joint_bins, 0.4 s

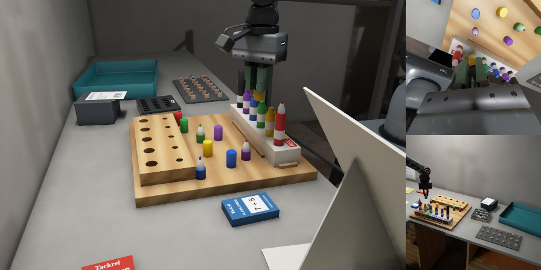R joints 15 3 124 1 52 -59, 394 -87 194, 1 1 -100, 69 -72 0, 13. Torso joints 464. Base. Camera 610 550 386, -14 -90 -42, -99 16 -2

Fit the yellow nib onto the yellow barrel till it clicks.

140 117 146 126 121 146 1 128 128 128 128
